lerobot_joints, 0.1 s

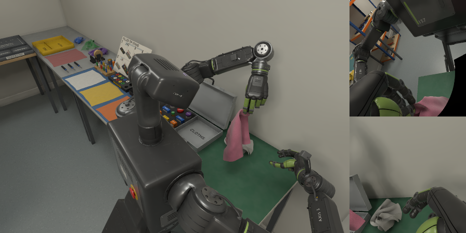R joints 59 59 -68 104 -72 29 -148, 501 -114 224, -16 84 -53, 98 18 -1, 50, tips 15 15 124, 24 79 125, 6 80 125, -10 40 66, -22 39 60. L joints 98 14 -67 62 125 -111 -76, 454 36 392, 0 0 -100, 77 64 0, 0, tips 18 -50 122, 23 -62 124, 4 -51 124, -10 -43 56, -22 -42 51. Torso joints 457. Base. Camera -154 -446 937, 39 68 -62, 86 -51 -2
{"right_j1.pos": 59.1, "right_j2.pos": 59.4, "right_j3.pos": -68.1, "right_j4.pos": 103.9, "right_j5.pos": -72.2, "right_j6.pos": 29.0, "right_j7.pos": -148.1, "right_grip.pos": 52, "right_thumb_x.pos": 15.3, "right_thumb_y.pos": 14.7, "right_thumb_z.pos": 123.9, "right_index_x.pos": 23.6, "right_index_y.pos": 79.0, "right_index_z.pos": 125.4, "right_middle_x.pos": 5.9, "right_middle_y.pos": 79.6, "right_middle_z.pos": 125.0, "right_ring_x.pos": -10.1, "right_ring_y.pos": 40.3, "right_ring_z.pos": 65.8, "right_little_x.pos": -21.6, "right_little_y.pos": 39.3, "right_little_z.pos": 59.7, "left_j1.pos": 98.0, "left_j2.pos": 14.2, "left_j3.pos": -67.5, "left_j4.pos": 62.1, "left_j5.pos": 125.3, "left_j6.pos": -110.6, "left_j7.pos": -76.0, "left_grip.pos": 0, "left_thumb_x.pos": 17.9, "left_thumb_y.pos": -49.8, "left_thumb_z.pos": 122.1, "left_index_x.pos": 23.4, "left_index_y.pos": -62.1, "left_index_z.pos": 124.1, "left_middle_x.pos": 4.5, "left_middle_y.pos": -50.8, "left_middle_z.pos": 123.6, "left_ring_x.pos": -9.7, "left_ring_y.pos": -43.4, "left_ring_z.pos": 55.7, "left_little_x.pos": -21.8, "left_little_y.pos": -41.7, "left_little_z.pos": 50.7, "t1.pos": 456.8, "forward.pos": 0.0, "left.pos": 0.0, "turn_left.pos": 0.0}

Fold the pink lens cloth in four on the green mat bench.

{"right_j1.pos": 57.7, "right_j2.pos": 58.3, "right_j3.pos": -66.5, "right_j4.pos": 102.7, "right_j5.pos": -69.1, "right_j6.pos": 28.7, "right_j7.pos": -150.4, "right_grip.pos": 52, "right_thumb_x.pos": 15.4, "right_thumb_y.pos": 14.5, "right_thumb_z.pos": 123.9, "right_index_x.pos": 23.6, "right_index_y.pos": 80.0, "right_index_z.pos": 125.5, "right_middle_x.pos": 5.9, "right_middle_y.pos": 79.7, "right_middle_z.pos": 125.0, "right_ring_x.pos": -10.1, "right_ring_y.pos": 40.3, "right_ring_z.pos": 65.9, "right_little_x.pos": -21.4, "right_little_y.pos": 39.3, "right_little_z.pos": 59.8, "left_j1.pos": 100.3, "left_j2.pos": 13.5, "left_j3.pos": -72.0, "left_j4.pos": 60.1, "left_j5.pos": 128.7, "left_j6.pos": -111.9, "left_j7.pos": -81.7, "left_grip.pos": 0, "left_thumb_x.pos": 18.9, "left_thumb_y.pos": -72.8, "left_thumb_z.pos": 108.7, "left_index_x.pos": 21.7, "left_index_y.pos": -51.4, "left_index_z.pos": 120.3, "left_middle_x.pos": 4.6, "left_middle_y.pos": -39.8, "left_middle_z.pos": 117.6, "left_ring_x.pos": -9.9, "left_ring_y.pos": -43.0, "left_ring_z.pos": 55.7, "left_little_x.pos": -21.5, "left_little_y.pos": -41.7, "left_little_z.pos": 50.6, "t1.pos": 456.7, "forward.pos": 0.0, "left.pos": 0.2, "turn_left.pos": 0.0}
